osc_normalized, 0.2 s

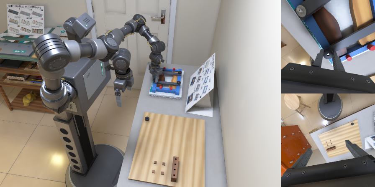R 364 -130 495, 0 0 -100, 0 100 0, 110. L 321 522 82, 0 0 -100, 83 -56 0, 29. Base. Camera 735 -898 1282, -26 69 -67, 94 34 -1

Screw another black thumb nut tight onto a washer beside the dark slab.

[0.000, 0.000, 0.000, 0.000, 0.000, 0.000, -1.00, 0.006, 0.002, 0.006, 0.011, -0.007, -0.693, 0.67, 0.000, 0.000, 0.000]
